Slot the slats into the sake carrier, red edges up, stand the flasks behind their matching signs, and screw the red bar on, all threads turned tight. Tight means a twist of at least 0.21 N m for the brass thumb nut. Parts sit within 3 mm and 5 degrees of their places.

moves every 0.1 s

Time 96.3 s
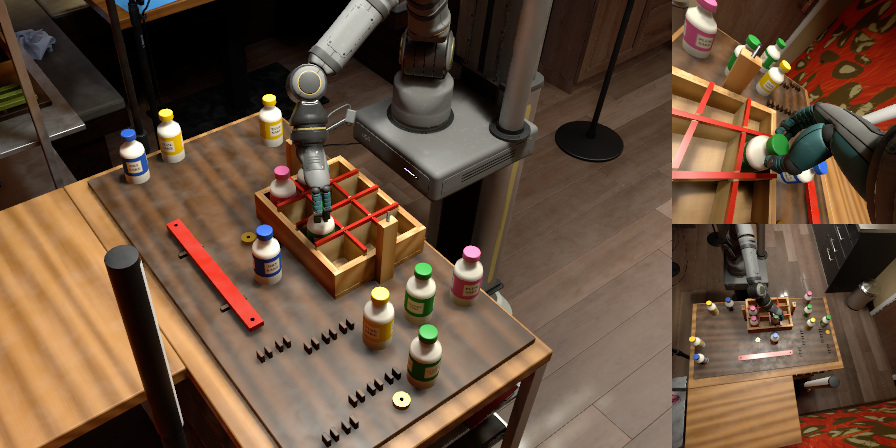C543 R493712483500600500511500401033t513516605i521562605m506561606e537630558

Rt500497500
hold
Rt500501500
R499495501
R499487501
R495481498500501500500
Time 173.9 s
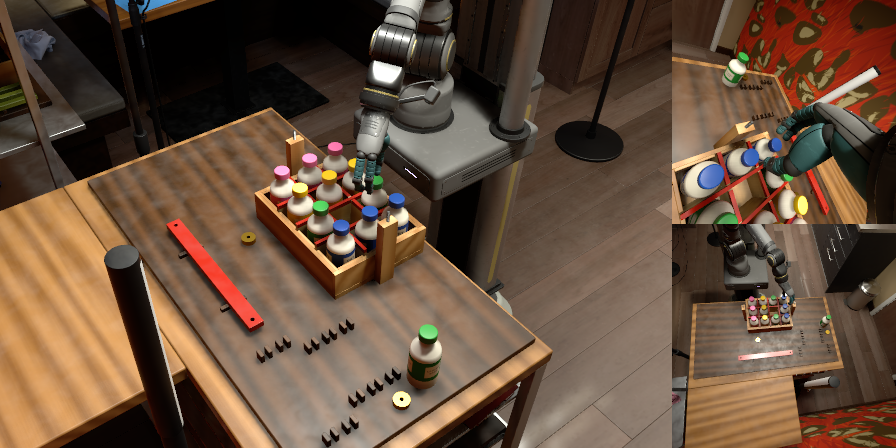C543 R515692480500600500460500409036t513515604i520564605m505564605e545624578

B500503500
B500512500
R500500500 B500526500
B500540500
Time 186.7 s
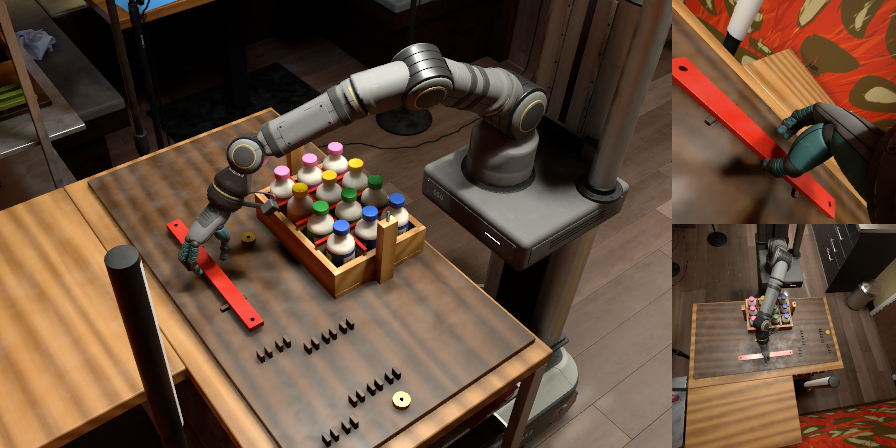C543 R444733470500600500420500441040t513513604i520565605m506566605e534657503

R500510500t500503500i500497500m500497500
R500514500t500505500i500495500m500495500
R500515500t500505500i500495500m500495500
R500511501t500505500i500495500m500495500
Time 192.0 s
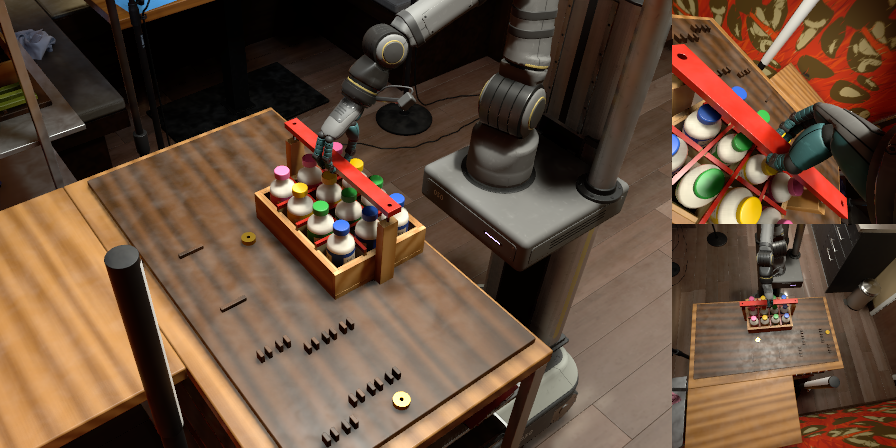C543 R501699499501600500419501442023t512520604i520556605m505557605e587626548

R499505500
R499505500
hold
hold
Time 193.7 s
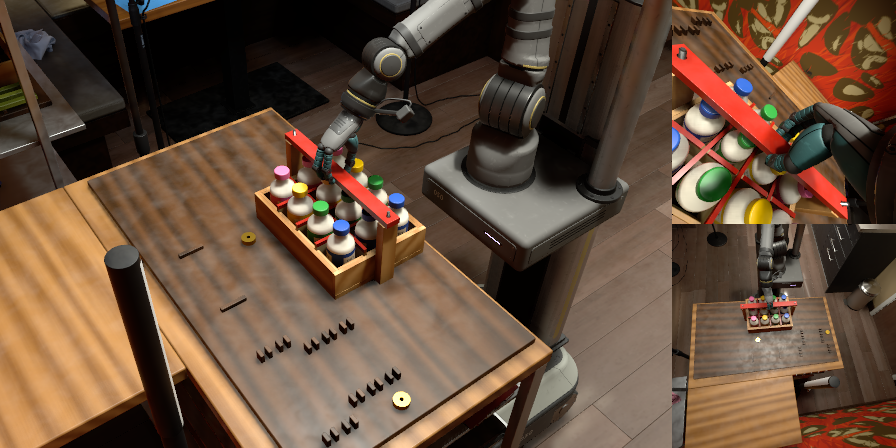C543 R501704499501600500419501442026t512519605i520557605m506557605e585625546

Rt500498500i500502500m500502500
Rt500498500i500503500m500503500
Rt500495500i500507500m500506500
Rm500506500
Ri500505500
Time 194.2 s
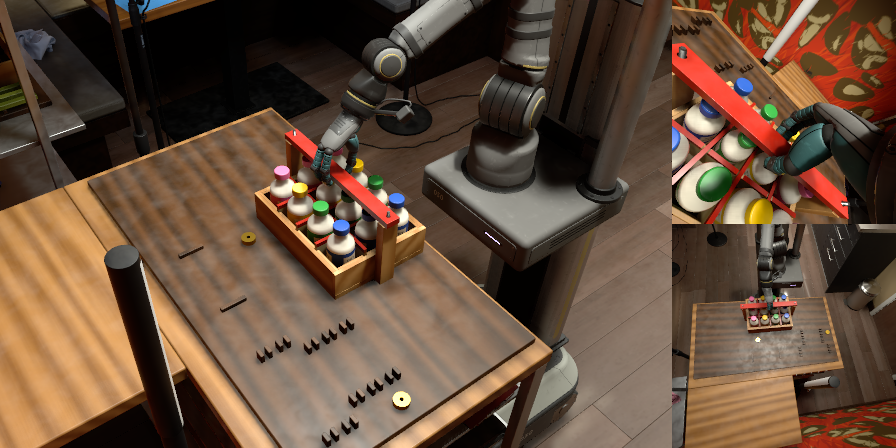C543 R501705499501600500419501442036t512515605i520564605m506563605e585625546

hold
Rm500501500
R499499500
R500491500
R500483497499499500500
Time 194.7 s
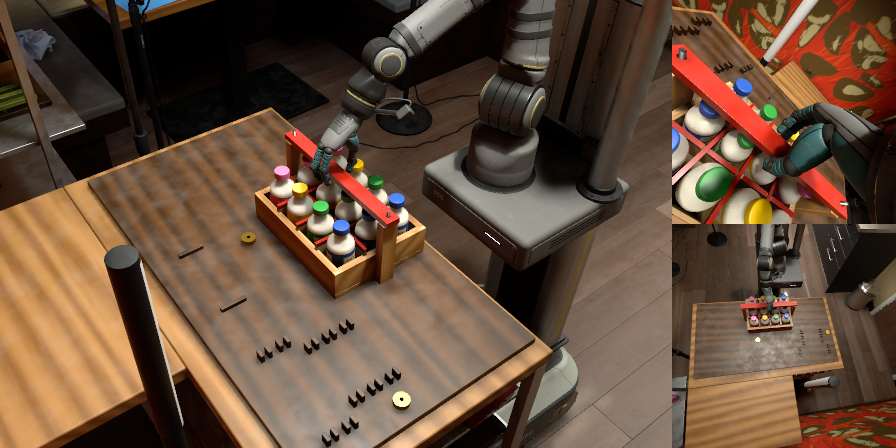C543 R501704499501600500419501442040t512513605i520566605m506565605e585625546

R504480483500497500500
R508483466500494500500t500501500i500499500
R513489447500492500500t501505500i499497500m500498500
R517495434500489500500t500502500i500498500
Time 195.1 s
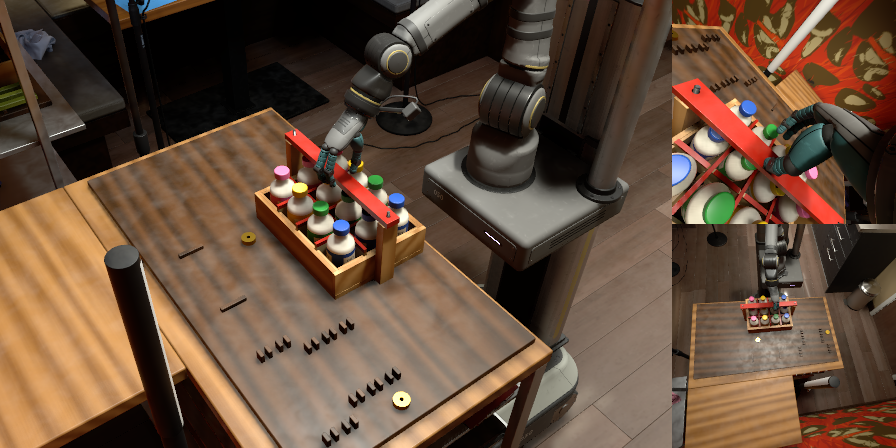C543 R503699489501600500422500437036t513516605i520564605m506564605e585625546

R519500426500488500500t501505500i500498500m500497500
R520504423500487500500t500499500i500500499m499500500
R520511423500488500500i500500499
R520519424499488500500i500501500m500501500
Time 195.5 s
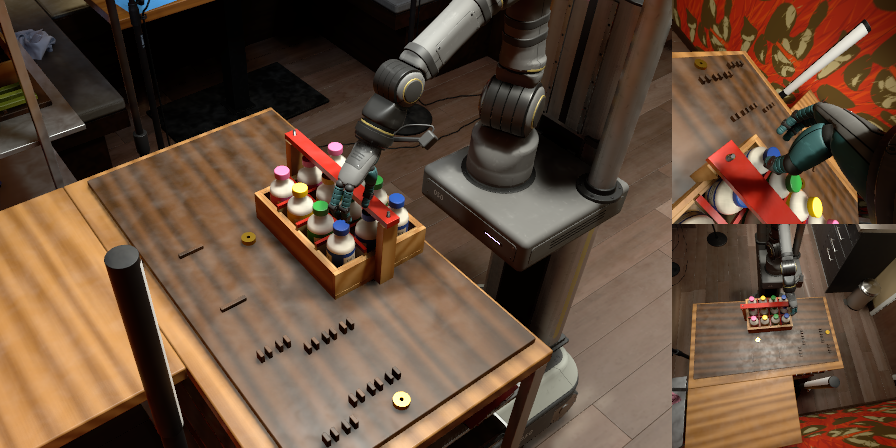C543 R508699469501600500429501429035t513516605i520563605m505563605e580624537

R520527426499488500500
R519532428499488500500
R519534429499488500500
R519535429499488500500
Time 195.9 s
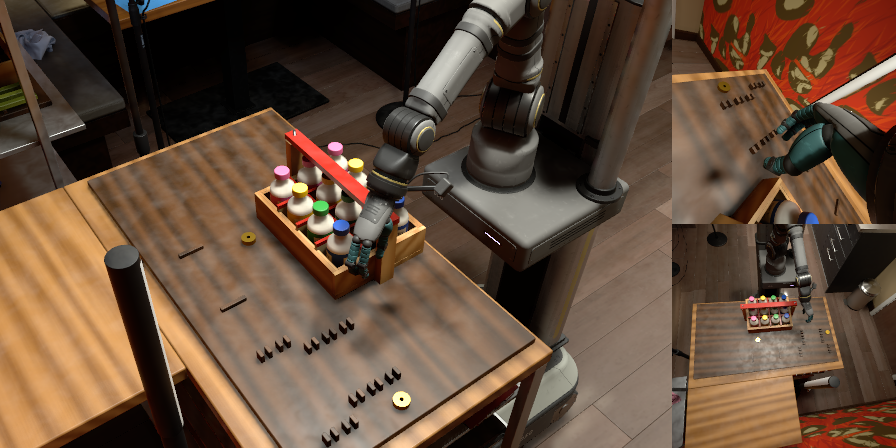C543 R515709445501600500440501420036t512515605i520564605m506564605e574626522

R519536429499488500500
R518536430499489500500
R518537430499489501500
R518536431499489501500
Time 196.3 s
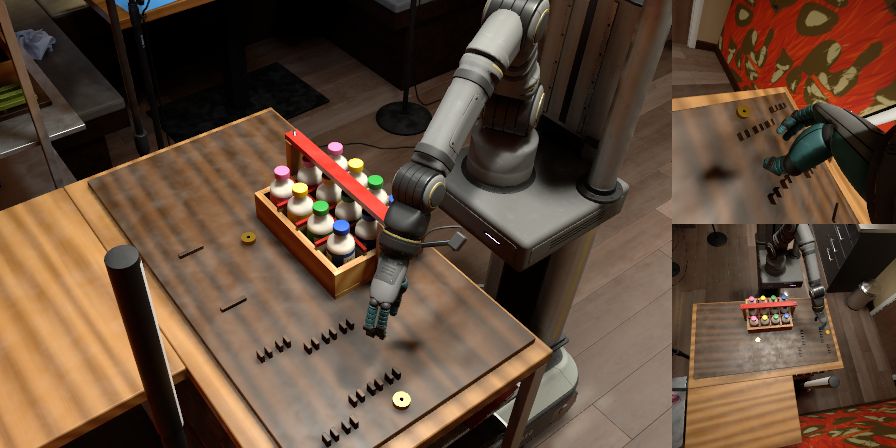C543 R521720423501600500450501413036t512515605i520564605m506564605e569632506

R517535434499489501500
R515534440499490500500
R511533456
R506530474499495500500
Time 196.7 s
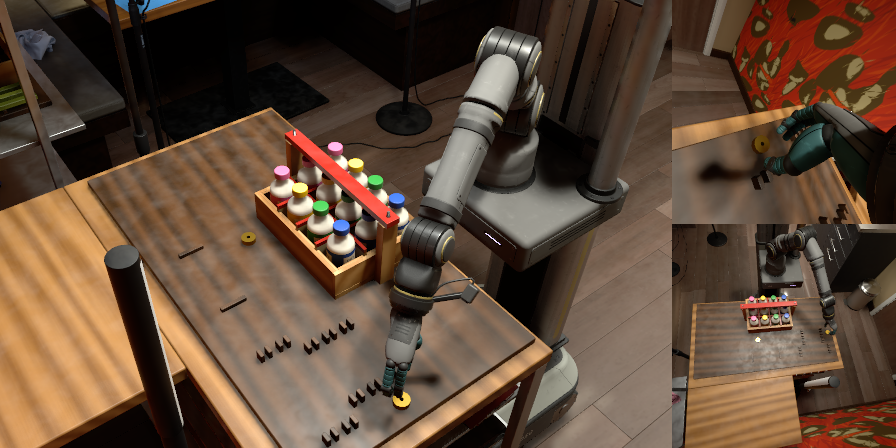C543 R526730406501600500459501409036t512515605i520564605m506564605e565642492

R502522488
hold
hold
R499501500500500500500
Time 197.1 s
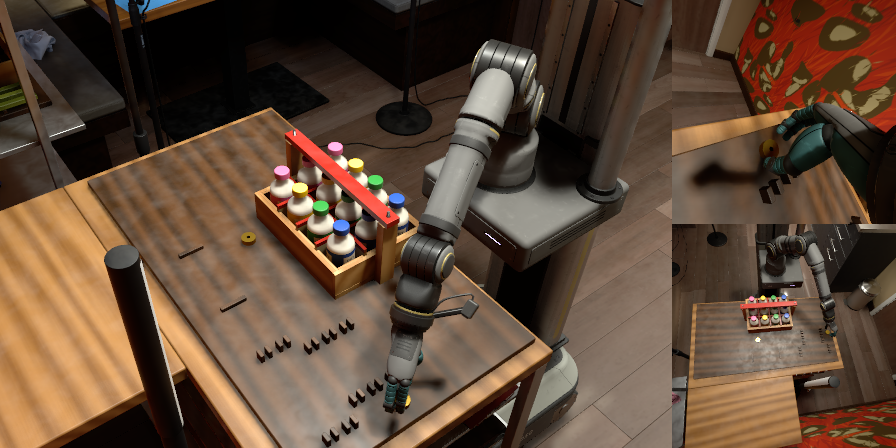C543 R526735404500600500460500408036t512515605i520564605m506564605e563646489

hold
R499499501
R499500501
R499504501
R499509501t500503500i500497500m500497500
R500513501t500506500i500495500m500495500
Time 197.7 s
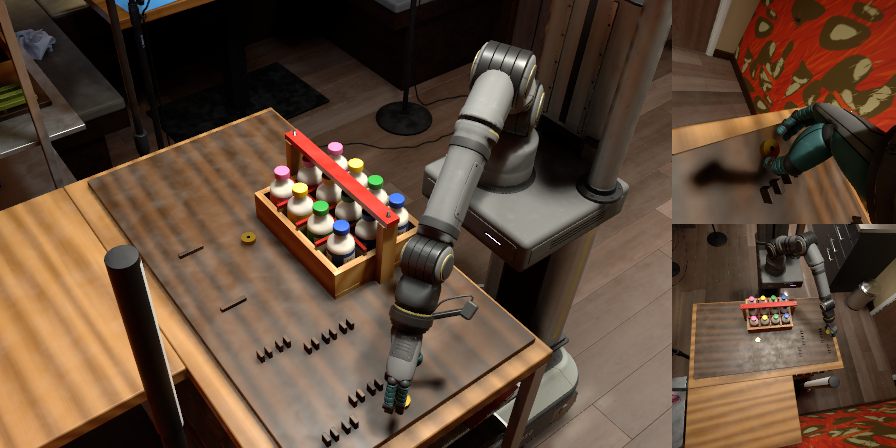C543 R526736404500600500460500408035t513516605i520563605m506563605e563647488

R500513501i500495500m500495500
R500510501t500505500i500495500m500495500
Rt500499500i500495500m500495500
Rt500499500i500495500m500495500
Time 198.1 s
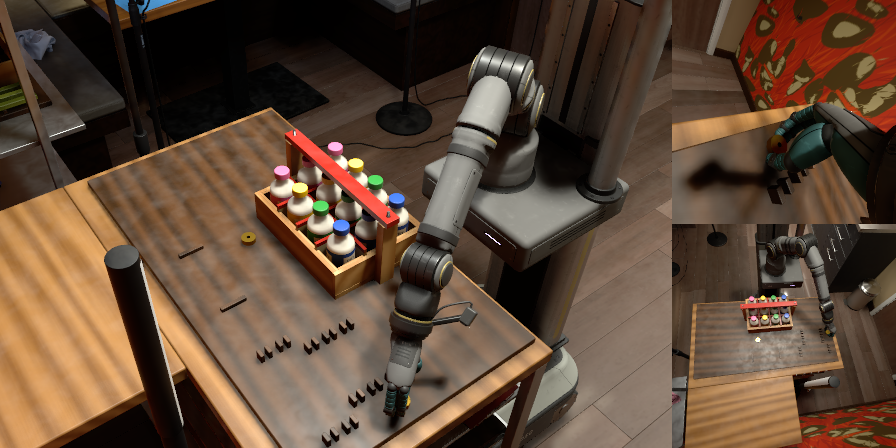C543 R526739404500600500460500408024t513521605i520557605m506557605e562648487

Ri500499500m500497500
Rt501507498i500499499m500499499
Rt501513497i499497499m500498498
Rt501509498i499498499m500499499
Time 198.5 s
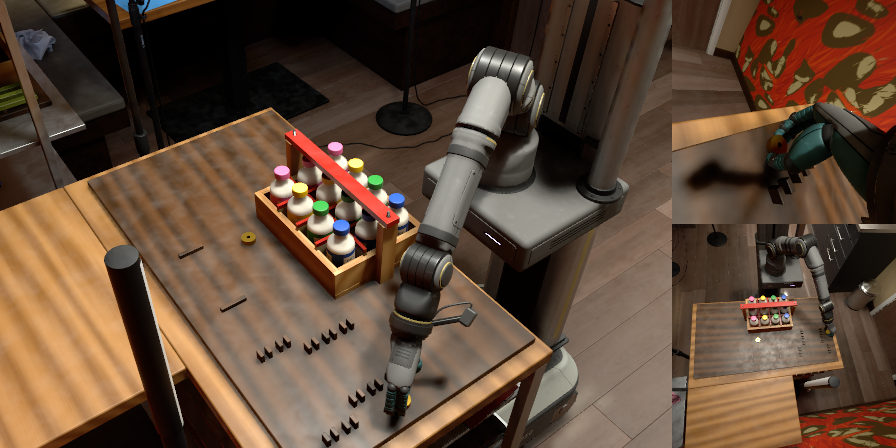C543 R526740404500600500460500408021t513522604i520556605m506555605e562648487

Rt500508499i499496499m500497499
Rt500509499i499495499m500495499
Rt501510498i499494499
Rt501511497i499493498m499494498
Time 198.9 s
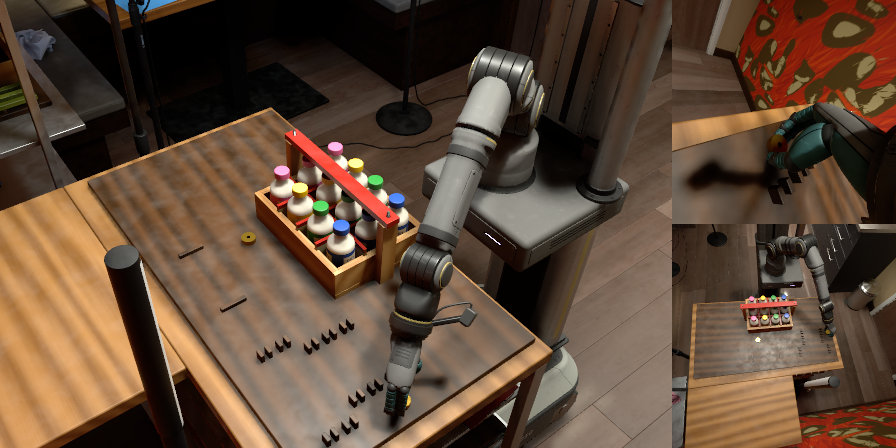C543 R526740404500600500460500408021t513522605i520556605m506555605e562648487

Rt501512497
hold
hold
Rt501513496
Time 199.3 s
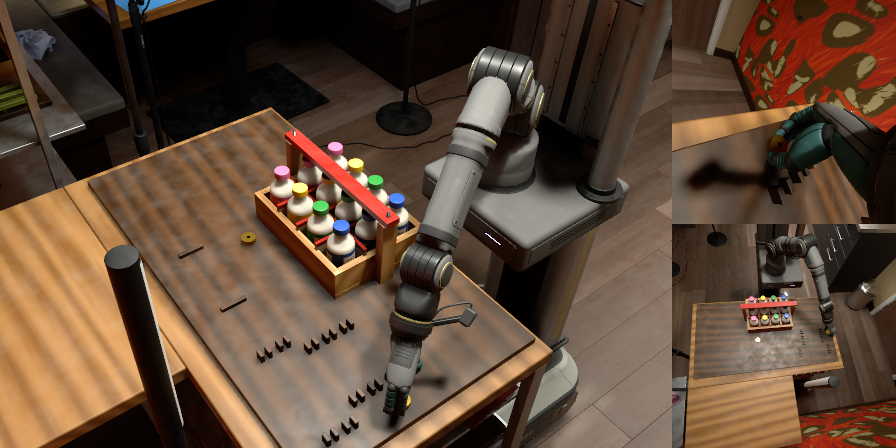C543 R526740404500600500460500408020t513522604i519556605m505554605e562648487

hold
hold
R499492501
R499483502
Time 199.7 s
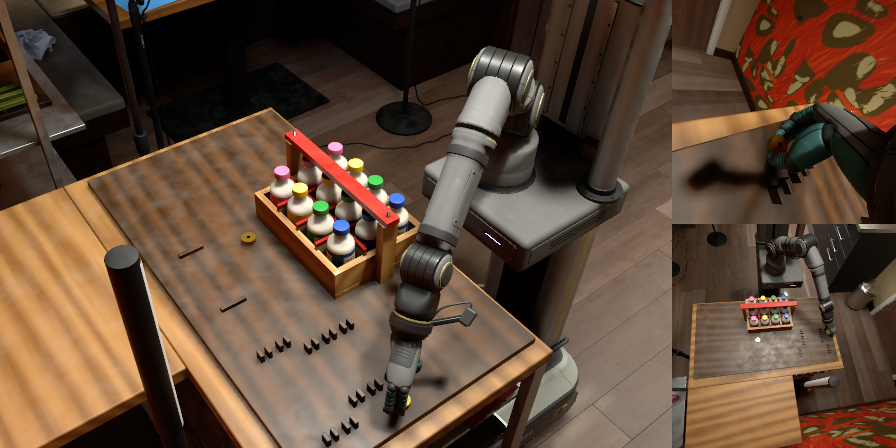C543 R526739404500600500460500408020t513523604i520556605m505554605e562648487

R499469504i500492498m500494498
R499459509t500514496
R499454523i499492498
R498454538
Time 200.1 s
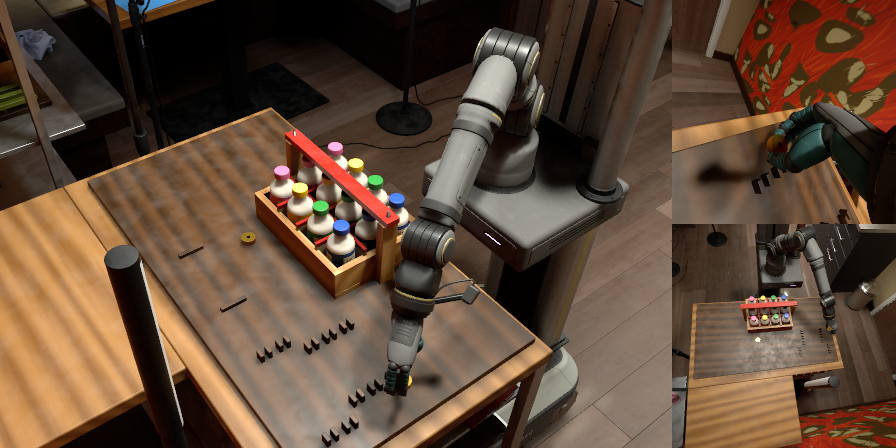C543 R526728407500600500460500408019t512523604i520555605m505555605e564643492

R497457552t501515496i498491498m500493497
R496460561t502515496
R496462565
R496463566
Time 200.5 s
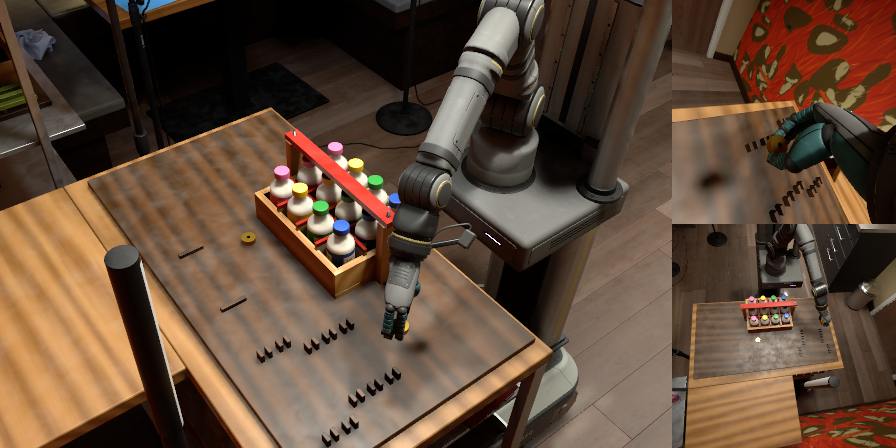C543 R525715425500600499460499408019t512523604i520555605m505554605e567632507

R496464567
R496464567
R496464567
R496464567
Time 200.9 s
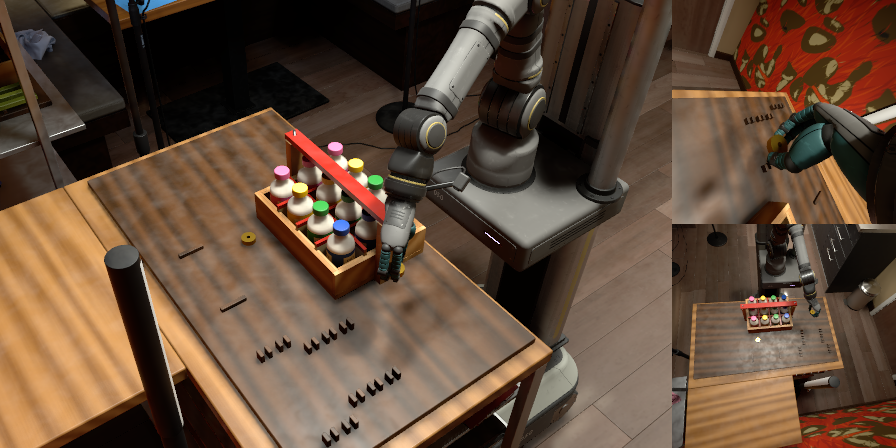C543 R524704444500600499460499408019t512523604i520555605m505554605e574625524

R496465567e533495550
R496467566
R496473559
R496482550
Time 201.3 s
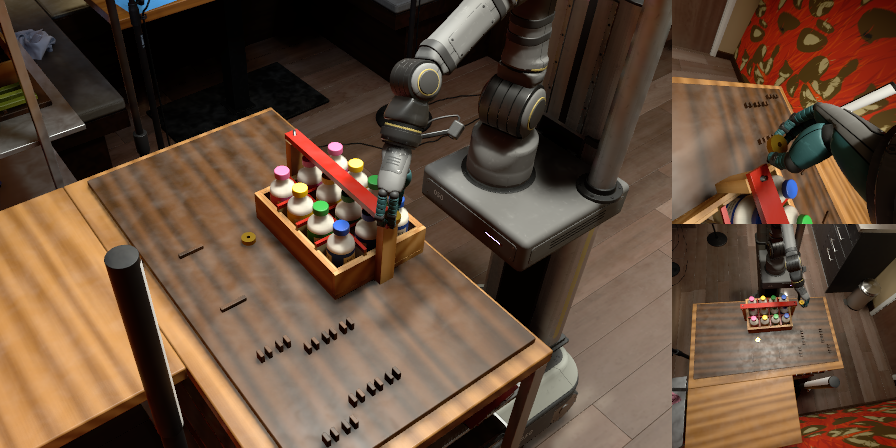C543 R523696461500600499460499408019t512523604i520555605m505554605e584624538

R497496535501501500500
R498508520
R499511509
R499508503
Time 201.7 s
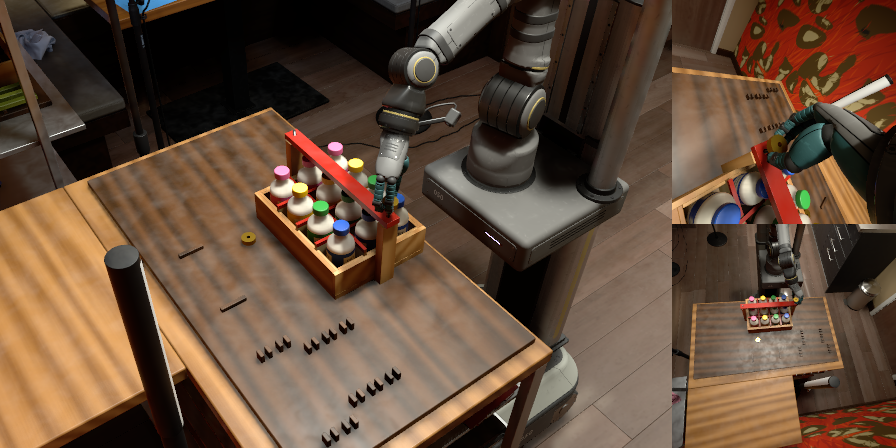C543 R522696470500600500459500409019t512523604i520555605m505554605e587625543

hold
hold
hold
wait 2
R498501500498500498500
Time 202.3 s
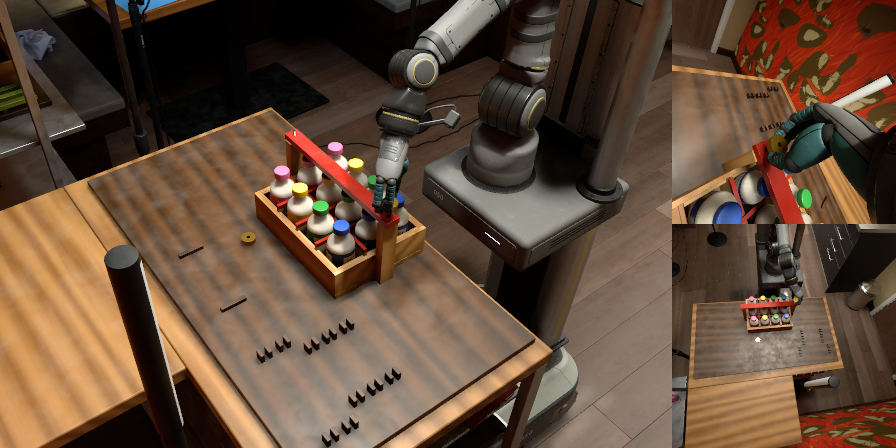C543 R522697470500600500459500409019t512523604i520555605m505554605e587625543

R497503501497500497500
R497504501497500497500
R498505501
R499505500
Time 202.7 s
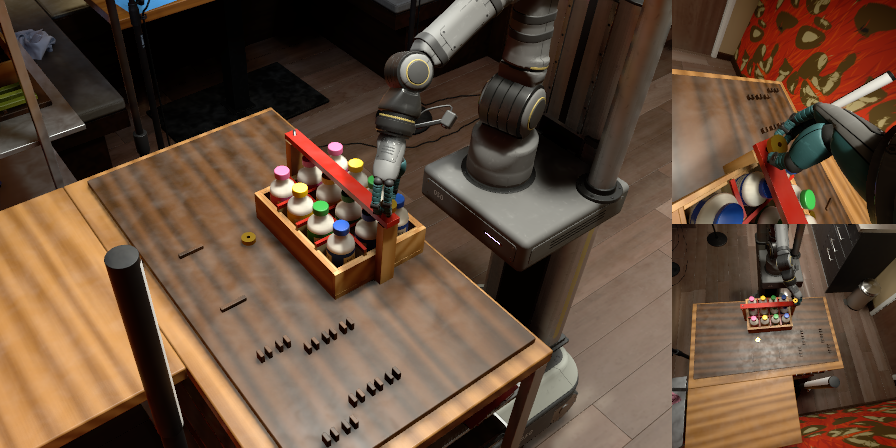C543 R522698471502600497459499409019t512523604i520555605m505554605e586625543

R500504500
R500504500
R500504500
R499505500
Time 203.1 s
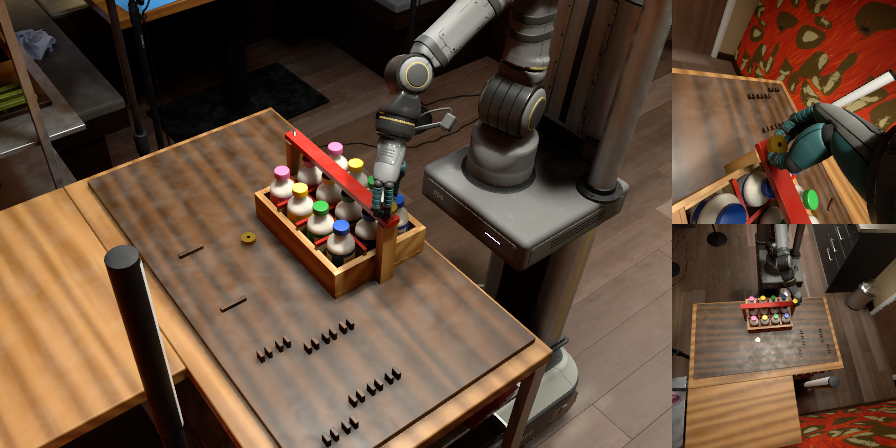C543 R522699471503600497459499409019t512523604i520555605m505554605e586625542

R499504500
R499503500i499491497m500494498
hold
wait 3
R499499499501500501500t501508498i499495499m500497499
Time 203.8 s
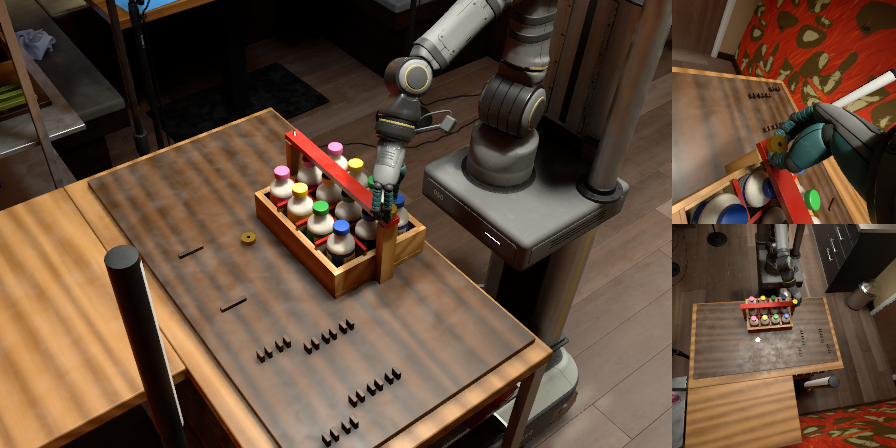C543 R522700470503600497459499409019t512523604i520555605m505554605e585625542

R499497498502500503500t500499500i500499500m500499500
Ri500501500m500501500
R499498498502500502500t500499500i500502500m500502500
R498499496t500499500i500503500m500503500
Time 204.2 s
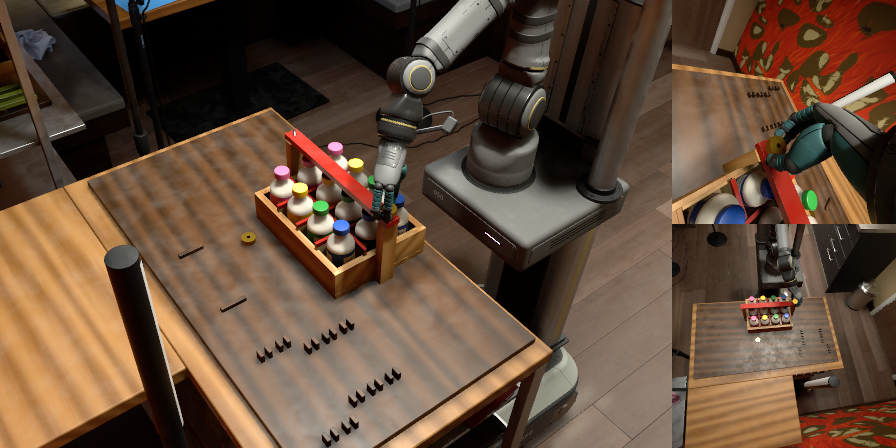C543 R522700470500600499459499409023t512520605i520556605m505555605e586625542

R498500492t500499500i500503500m500503500
R502500486t501493500i500508500m500509500
R506500481t501493499
R504500476t502496499
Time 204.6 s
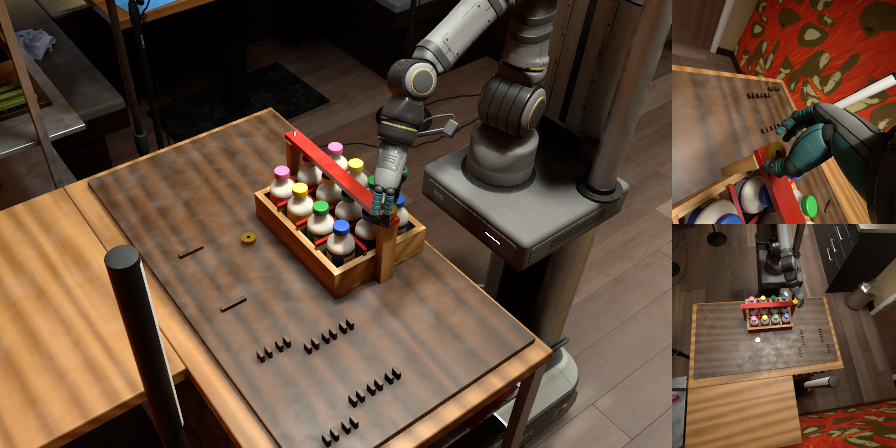C543 R522700467500600500459500409040t510510605i520563605m505563605e585625540

R498500474t503500499
R487500479t504504500
R478500486t502507500
R475500500t499509500
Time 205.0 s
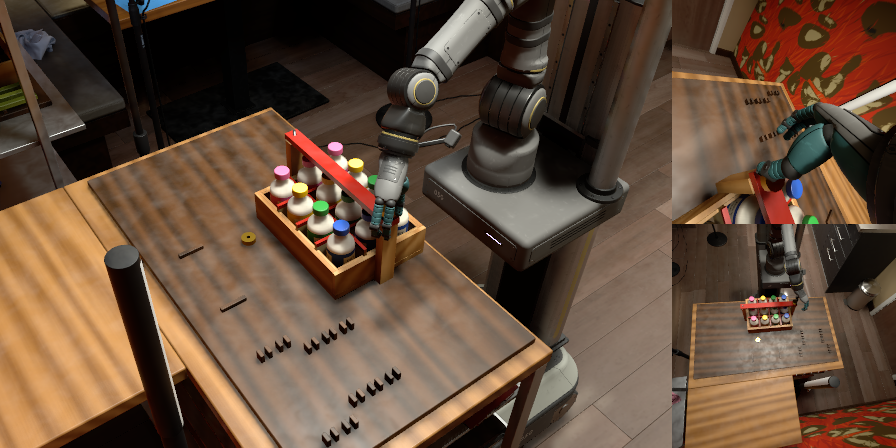C543 R521700461500600500459500409046t519506604i520565605m505565605e582624536

R476500512t495509500
R485500521t493507500
R496501526t491500501
R510502522t489494501
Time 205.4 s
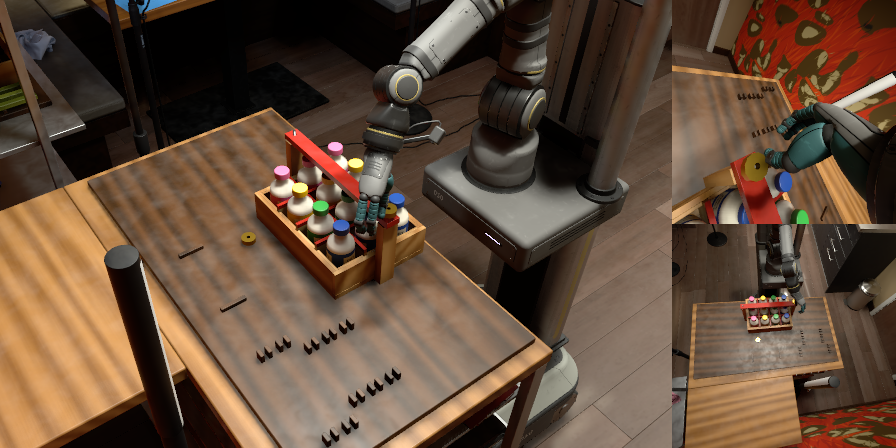C543 R516699464500600500459500409028t517524603i520565605m505565605e581624535

R520502515t491489501
R524502502t495486502
R522501490t500486502
R513501480t505490501
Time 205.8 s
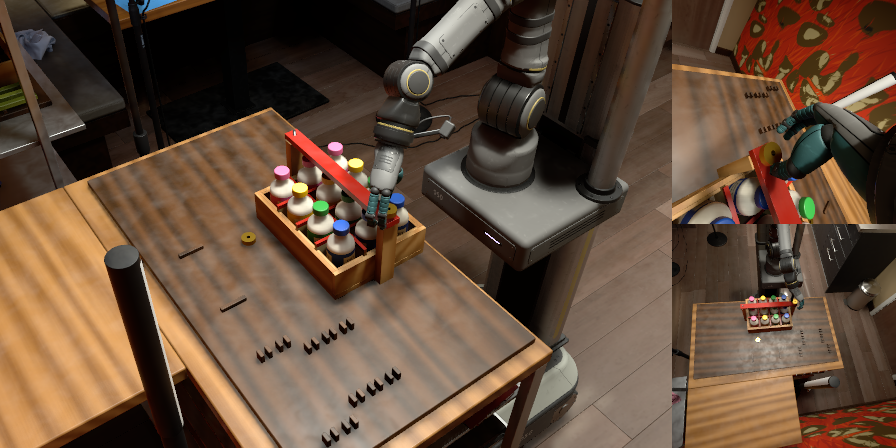C543 R521700467500600500459500409042t502511604i520565605m505565605e584624540

R502501476t509496501
R489501479t511503501
R479500486t510510501
R475500498t504515500
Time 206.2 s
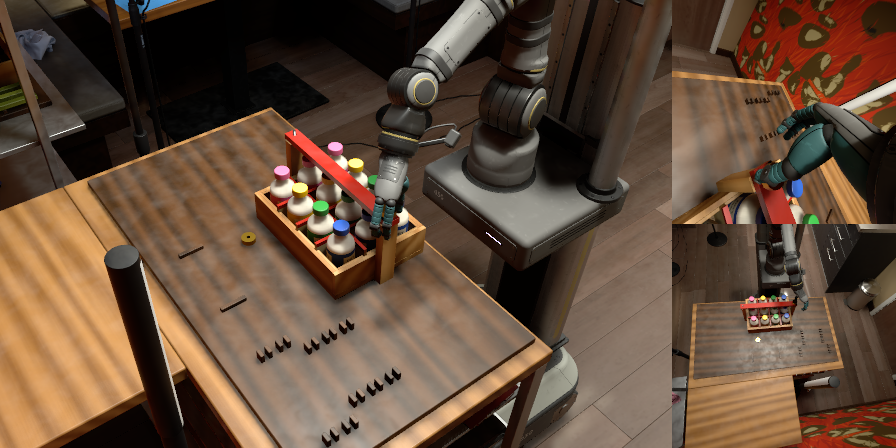C543 R521700461500600500459500409054t518499604i520565605m505565605e582624536

R476500510t498517500
R484500520t495515500
R494501526t489510500
R507501524t488500501
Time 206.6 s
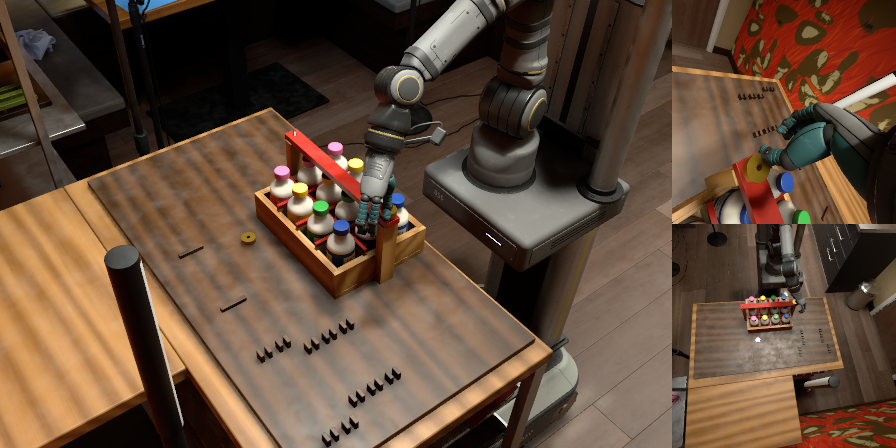C543 R516700464500600500459500409027t524525602i520565605m505565605e581624535

R519501516t489491502
R523501503t487483503
R523501493t490475504
R516500485t496469505
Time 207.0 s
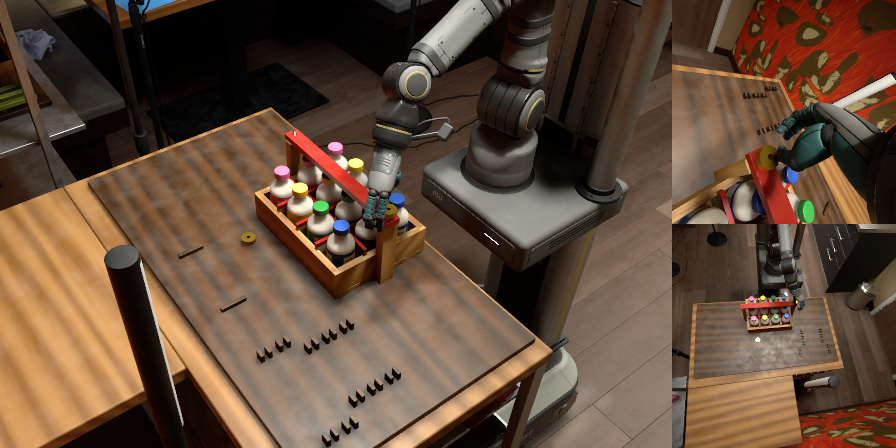C543 R520700466499600499459499409018t504535599i520565605m505565605e584624539

R506501480t500466504
R495501483t506465504
R486502491t511467502
R481502503t515471501
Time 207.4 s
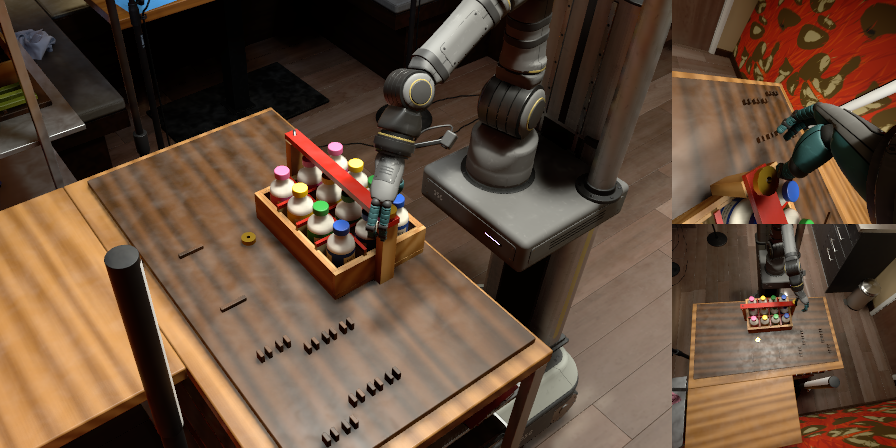C543 R520699460499600500460500408037t497515602i520565605m505565605e581624535

R482502514t518476500
R491503523t519481500
R502502526t519485499
R513501521t516493499
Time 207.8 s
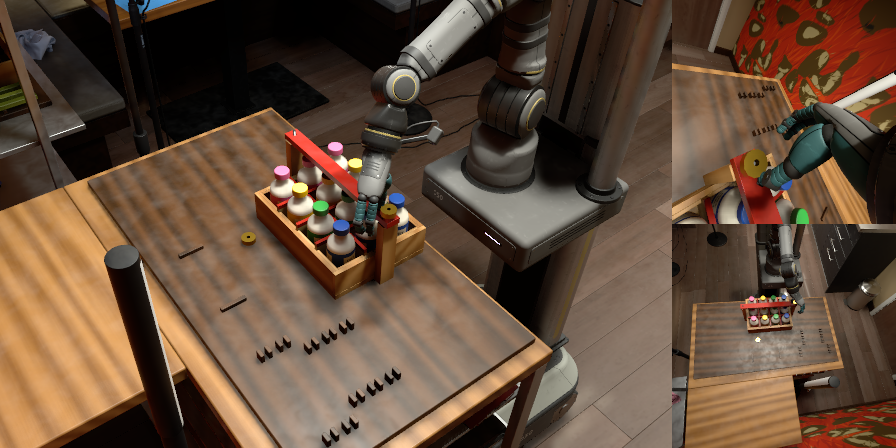C543 R516700465500600500460500408057t514495603i520565605m505565605e581624535

R521500512t510501499
R522500500t495515502
R519500489t492517502
R510501481t492515501
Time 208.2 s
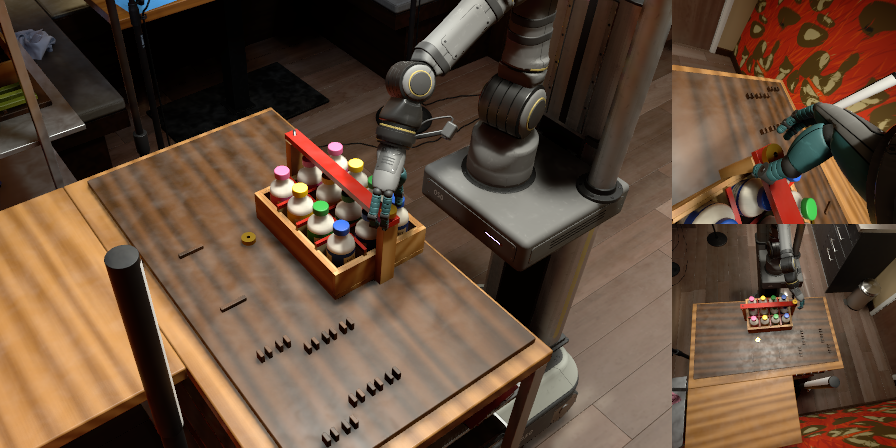C543 R522700467500600500459500409048t518505605i520565605m505565605e585624539

R499501477t495508500
R487501481t497505500
R478500488t496505500
R475500500
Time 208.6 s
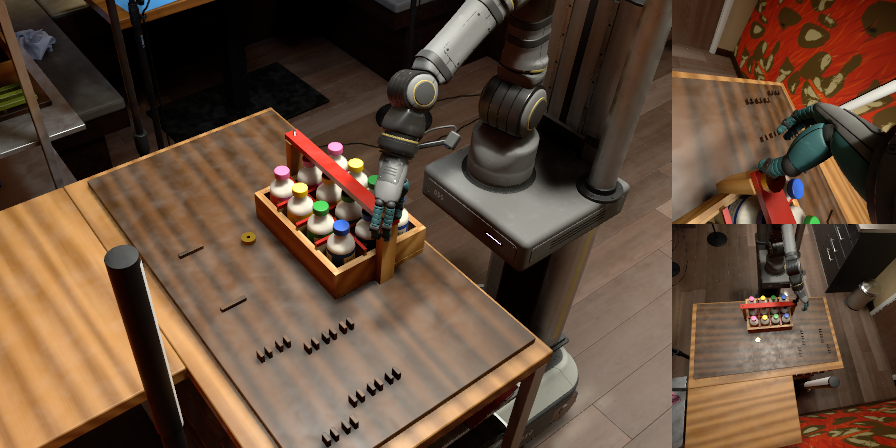C543 R521700461500600500459500409043t518510605i520565605m505565605e582624535

R476500512t492506499
R485500522t490502499
R497501526t490497499
R510501522t493493500
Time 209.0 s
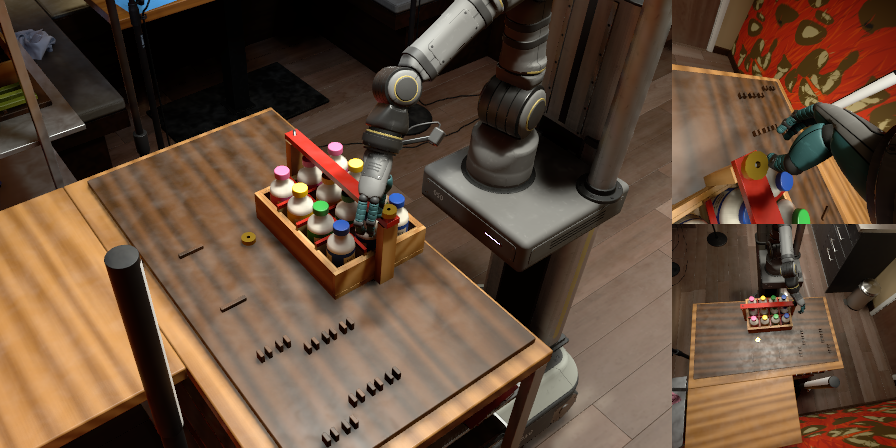C543 R516700464500600500459500409032t511521603i520565605m505565605e581624535

R519501515t497492501
R519500511t500492501
R515500509t503495501
R508500507t505497501
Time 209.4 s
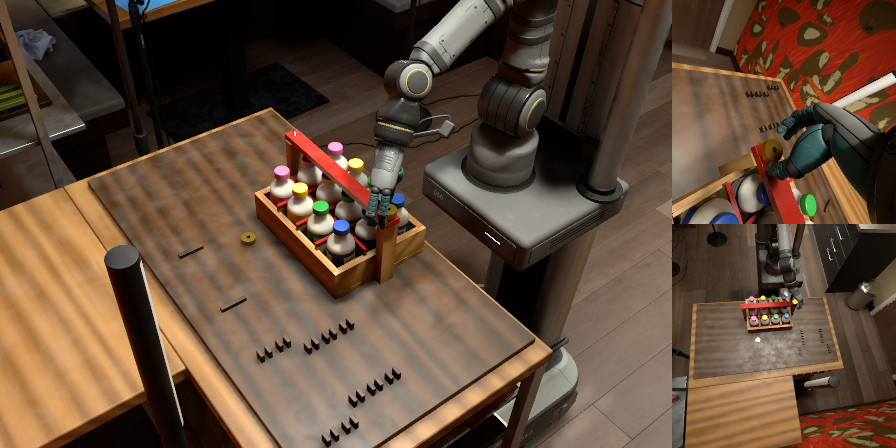C543 R521700469500600500459500409041t507512604i520565605m505565605e585624540

Rt505500500
Rt504502500
hold
hold
R498499497
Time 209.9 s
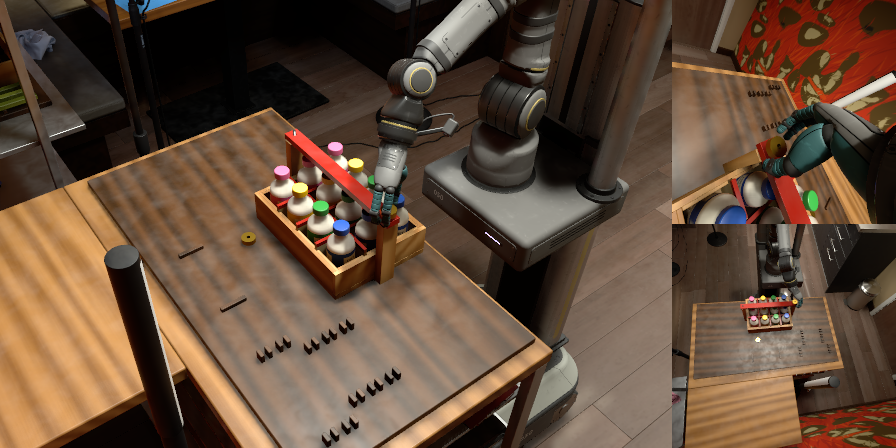C543 R522700470500600500459500409040t513513604i520565605m505565605e586625541

R497499493
R501499487
R506500482
R504500477
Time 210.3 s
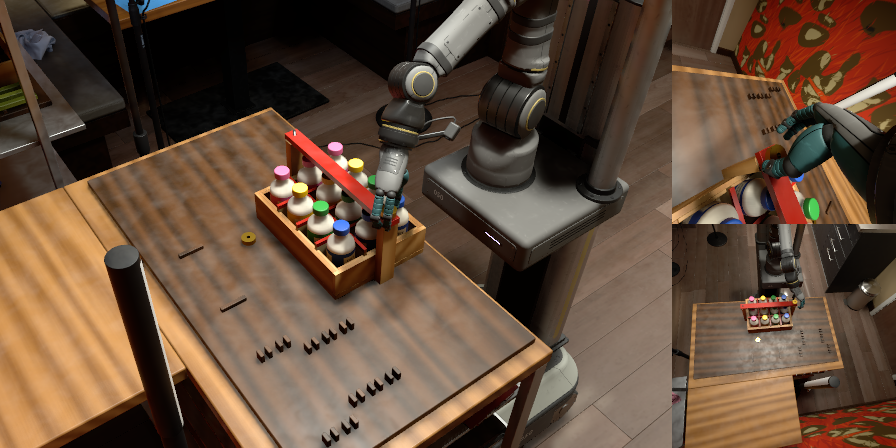C543 R523700466500600500459500409043t513510604i520565605m505565605e585624539

R497499475
R486500479t500505500
R478500487t499508500
R475500500t496509500
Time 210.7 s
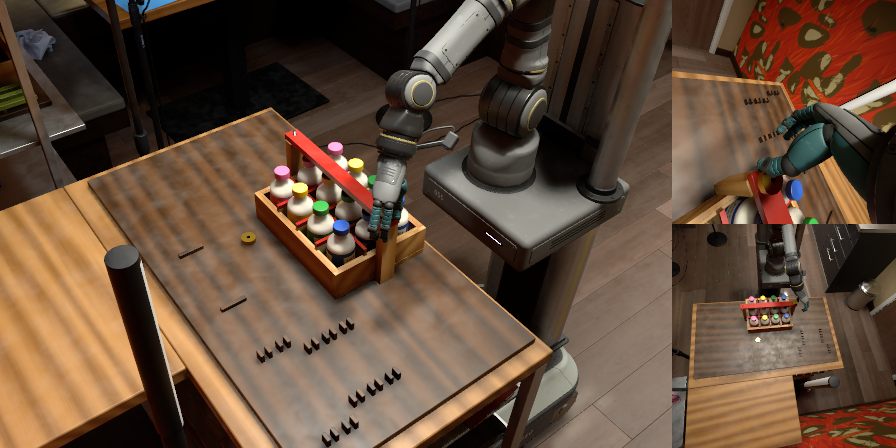C543 R520700460500600500459500409041t520511605i520565605m505565605e582624535

R476500512t493508499
R485500522t491503499
R497501526t491498500
R511501522t493494500
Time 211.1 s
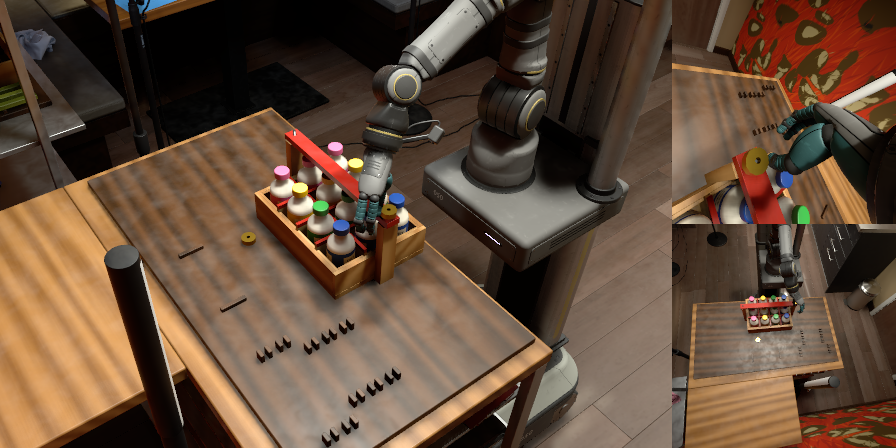C543 R516700465500600500459500409031t510522603i520565605m505565605e581624535

R520501514t496492501
R523501501t500491501
R521500489t503493501
R511500480t507495501
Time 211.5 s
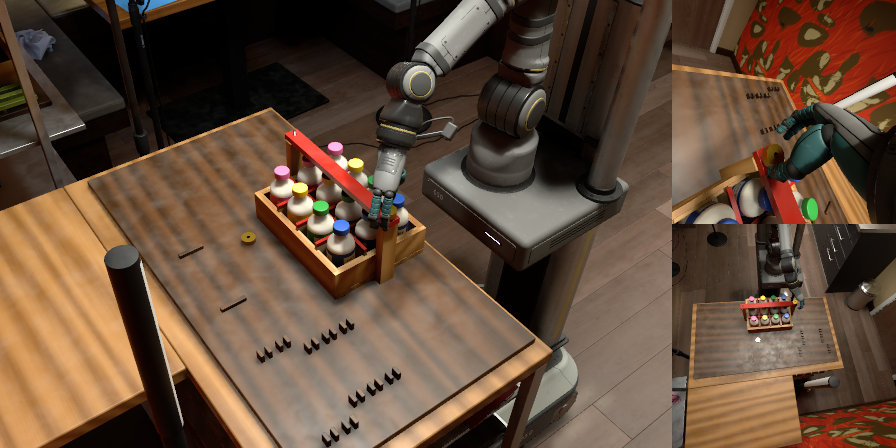C543 R521700467500600500459500409042t504510604i520565605m505565605e585624539

R501500475t509500501
R488500479t509505501
R479500486t506510500
R475501499t502513500
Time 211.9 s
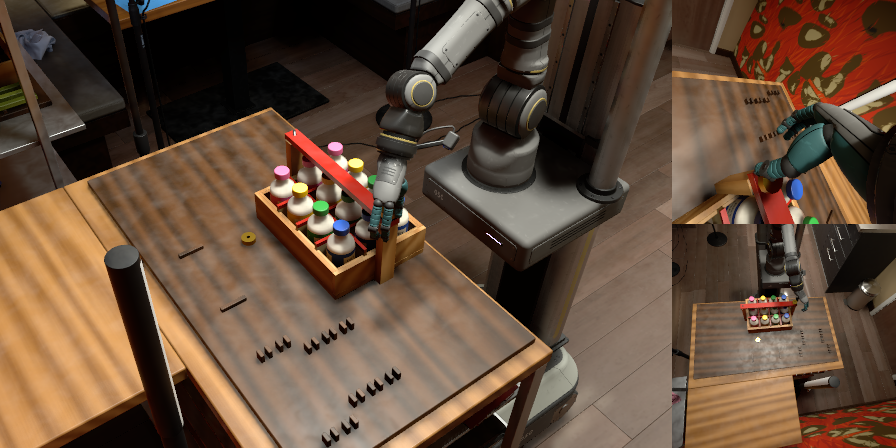C543 R521700461500600500459500409049t519504605i520565605m505565605e582624535

R476500511t497513499
R484500521t494510500
R495501526t492502500
R509502523t490495501
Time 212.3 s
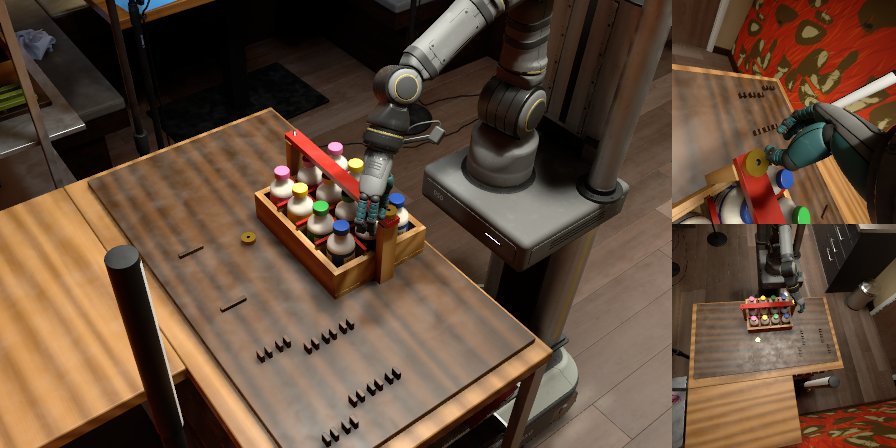C543 R516700464500600500459500409026t520526602i520565605m505565605e581624535

R519502517t488488502
R520502513t491482503
R517502512t497478503
Rt502478502
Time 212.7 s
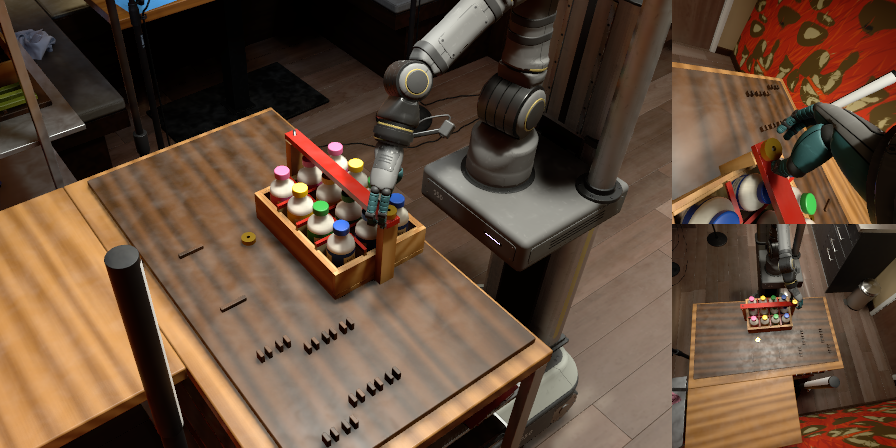C543 R521701469500600500459500409038t505514604i520565605m505565605e585624539

R505500505t508486501
Rt506499501
Rt505505500
Rt503506500
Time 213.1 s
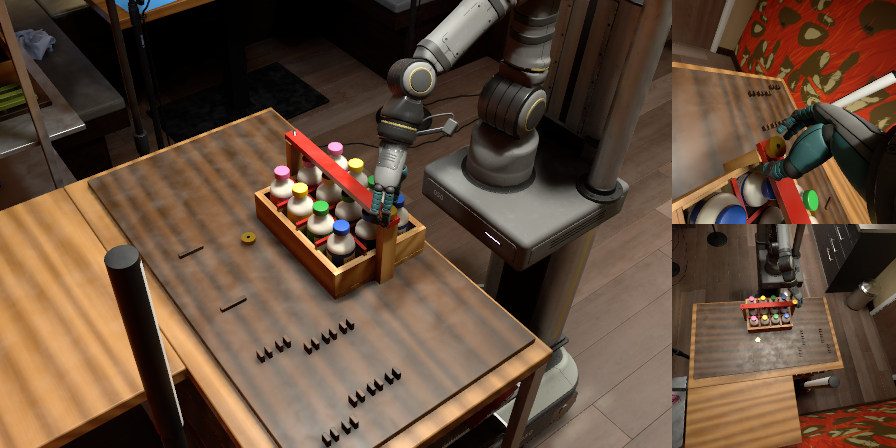C543 R522701470500600500459500409042t512510604i520565605m505565605e587625541

hold
Rt501503500i500497500m500498500
R500500501500502500500t500505500i500495500m500495500
R501501501500504500500i500495500
R501501501500505500500t500504500i500495500m500496500
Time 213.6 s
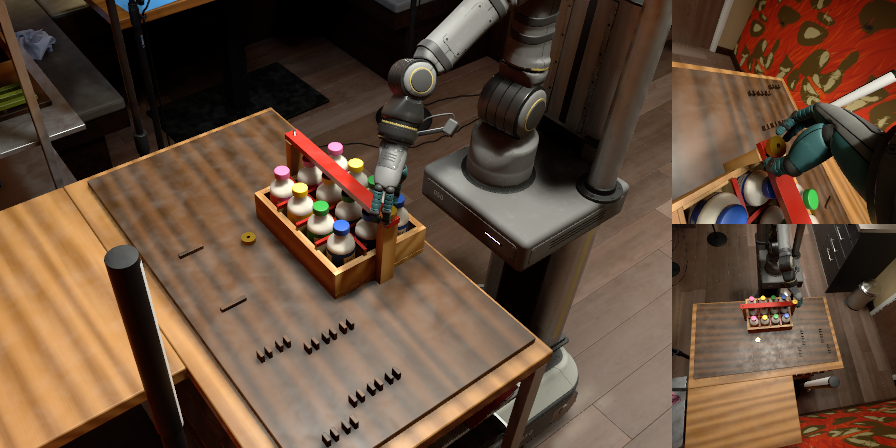C543 R522701470500600500458500409033t512515604i520561605m505561605e587625541

Rt500504500i500495500m500496500
Rt500504500i500495500m500496500
Rt500504500i500495500m501496500
Rt500504500i500495500m501496500
